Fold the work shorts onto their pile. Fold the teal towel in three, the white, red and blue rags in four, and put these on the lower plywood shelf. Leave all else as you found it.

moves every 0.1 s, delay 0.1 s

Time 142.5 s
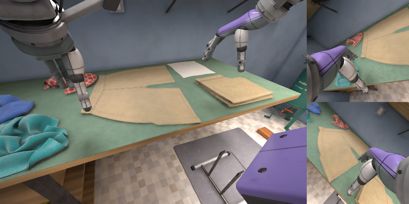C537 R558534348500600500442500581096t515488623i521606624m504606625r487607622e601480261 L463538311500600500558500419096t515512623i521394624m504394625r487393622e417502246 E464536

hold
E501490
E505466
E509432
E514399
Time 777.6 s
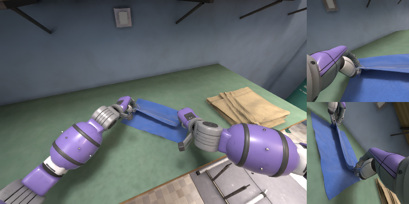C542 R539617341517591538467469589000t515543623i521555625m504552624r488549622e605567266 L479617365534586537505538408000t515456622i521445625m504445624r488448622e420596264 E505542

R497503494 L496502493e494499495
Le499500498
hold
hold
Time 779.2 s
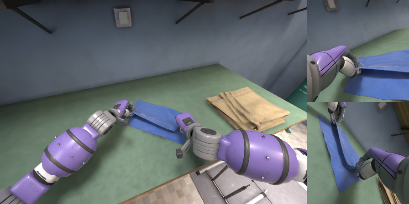C542 R537619336517591538467469589000t515542623i521555625m504552624r488549622e604569265 L476619360533587536505537407000t515456622i521445625m504445624r488448622e416596259 E505542

R498501493499500500500 L496501490
R498501493e501498500 L496502491
R498501493 L496501492
R498501494 L496501492
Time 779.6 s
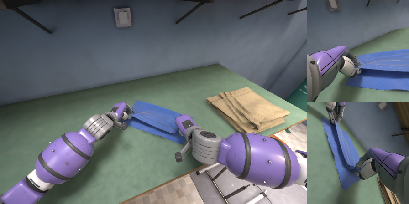C542 R536620333517591537467470590000t515542623i521555625m504552624r488549622e605569264 L475620356533587536505537407000t515456622i521445625m504445624r488448622e414597255 E505542

R498501495 L497501494
L498501496
hold
R500500500
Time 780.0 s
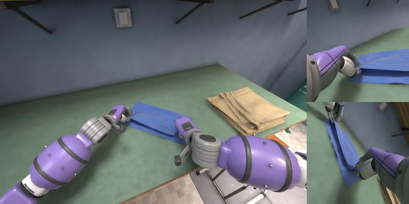C542 R535620332517591537467470590000t515542623i521555625m504552624r488549622e604570264 L473620353533587536505537407000t515456622i521445625m504445624r488448622e413597254 E505542

hold
Lt502489496
Rt501508497i499494497m500499500r500503500 Lt501494498i500506498m501500500r500498500
Rt501499500i499499499m500504501r500507500 Lt500503501i500500499m501497501r500494500
Rt500493501i500503500m500506501r500508500 Lt500509502i500496500m500495501r500492500
Rt500492501i500504500m500506501r500507500 Lt500510502i500496500m500495501
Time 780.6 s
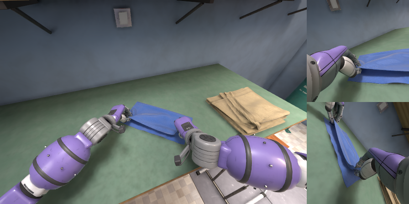C542 R535620332517591537467470590001t515540623i521556625m504556625r488555622e604570264 L473620353533587536505537407001t515459623i521444624m504443624r488443622e413597253 E505542

Rt500493502 Lt500508501i500496501m500497501
Rt500495501i500504500m500503500r500504500 Lt500505501i500496501m500497501r500497500
Rt500496500i500503500m500503500r500504500 Lt500504500m500497500r500497500
Rt500498500
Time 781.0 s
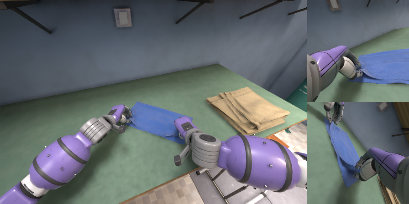C542 R535620332517591537467470590013t515533624i521561625m504560625r488561622e604570264 L473620353533587536505537407015t515468624i521438625m504438625r488438622e413597254 E505542

Lm500499500
Rt500498500i500503500m500503500r500503500 Lt500502500i500497500m500498500r500497500
Rt500497500i500504500m500504500r500503500 Lt500503500m500497500
Rm500503500 Li500497500
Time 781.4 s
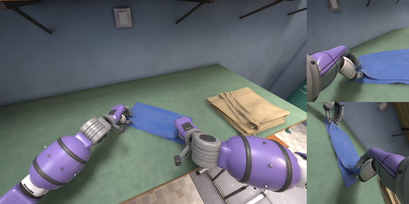C542 R535620332517591537467470590017t515531624i521563625m504563625r488564622e604570264 L473620353533587536505537407019t515470624i521436625m504436625r488435622e413597254 E505542

hold
Rt501497500i500502500m500502500r500503500 Lt500503500i500497500m500497500r500497500
Rt501497500i500503500m500503500r500503500 Li500497500
R500499500r500503500 L500499500
Lr500499500
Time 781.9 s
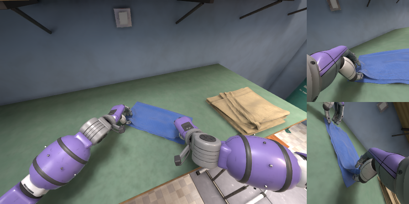C542 R535620332517591537467470590026t515526624i521567625m504567625r487568622e604570264 L473620353533587536505537407027t515474624i521432625m504432625r488432622e413597254 E505542

Rt500497500i500502500m500502500r500502500 Lt500503500i500497500m500497500r500497500
Rt500496500i500503500m500503500r500503500 Lt500503500r500497500
Rm500503500
hold
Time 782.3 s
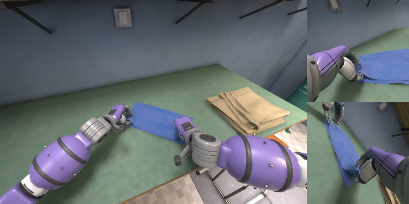C542 R535619332517591537467470590032t515523624i521570625m504570625r487571622e604570264 L473620353533587536505537407032t515477624i521429626m504429625r488429622e413596254 E505542

hold
hold
R502498496t500499500i500502500m500502500r500502500 L501498496t500502500i500498500m500498500r500498500
R503495492500500501500t500497500i500503500m500503500r500503500 L501495491t500503500i500497500m500497500r500497500
R504492490 L500492490
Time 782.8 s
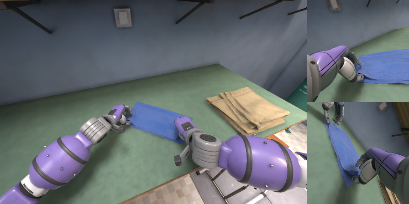C542 R535619331517591537467470590035t515522624i521572625m504572625r487572622e606569263 L474619352534587536505537407035t515478624i521428626m504428625r488427622e412597252 E505542

R503490491i500502500m500502500r500502500 L500490491t500503500i500498500m500498500r500498500
R502487493t500498500 L500487493e493496500
R503484495t500498500i500502500m500502500r500502500 L501484494499499500500t501503500i500498500m500498500r500498500e494495504
R502482497498498501500t500498500 L501481496498498502500m500498500
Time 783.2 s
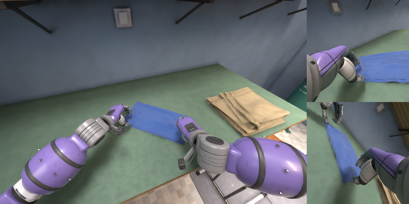C542 R536615327516591537468470590040t515519624i521574625m504575625r487575622e608568262 L474615349533587536505537407040t514481624i521426626m504426625r488425622e410596252 E505542

R501480500495497502500t500498500i500502500m500502500r500503500 L501480498496496504500t500502500i500498500m500497500r500497500
R501481502493497503500t500498500i500502500m500502500 L501481499494495506500t500502500i500498500
R500482502493497503500t500497500i500502500m500502500r500502500e506481504 L502482500494495506500t500502500i500498500m500498500r500498500
R500483503494497503500t500498500i500502500 L502483500494495506500
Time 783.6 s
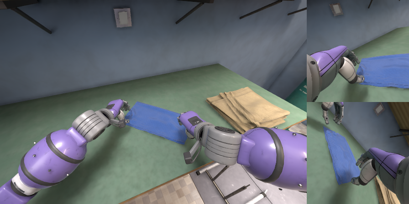C542 R537607327512594532465474590045t515517624i521577625m504577625r487578622e610562262 L474607348527590533508532406045t515483624i521423626m504423625r488422622e411594257 E505542

R500484503494497503500t500498500i500502500m500502500r500502500 L501484499494495506500t500502500i500498500m500498500r500498500
R500486504494498503500 L501486500495496505500
R499488504495498502500 L501489501496497505500m500499500
R499492503 L501493501
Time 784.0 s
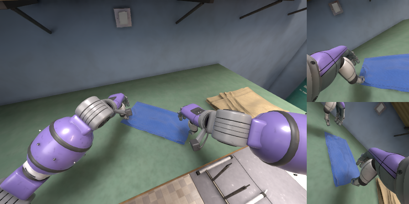C542 R537600328507597523463481591049t515515624i521579625m504579625r487580622e612555264 L474600347516595527512525404050t515485624i521421626m504421625r487420622e417592267 E505542

R500497501499499501500 L500497500499499501500
hold
hold
hold
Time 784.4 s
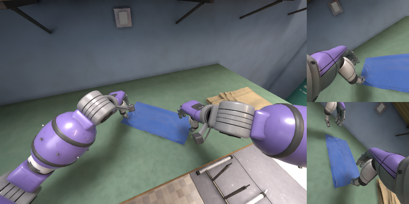C542 R536598328505598521461482591050t515515624i521579625m504579625r487580622e612554264 L474598347514596526513524404050t515485624i521421626m504420625r487420622e418592268 E505542

B500498502
B500495507
B501491512
B502487516
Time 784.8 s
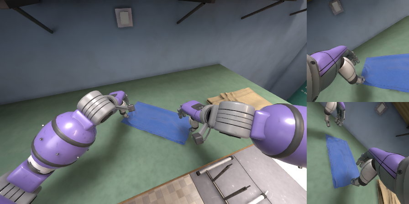C542 R537598328505598521462482591050t515515624i521579625m504579625r487580622e612554263 L474598347514596526513524404050t515485624i521421626m504420625r487420622e418592269 E505542

B502483520
B502480524
B502477528
B502474532
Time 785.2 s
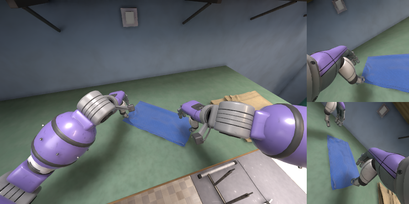C542 R537598328505598521462482591050t515515624i521579625m504579625r487580622e612554263 L474598347514596526513524404050t515485624i521421626m504420625r487420622e417592269 E505542

B503471536
B504469539
B504467541
B504465543
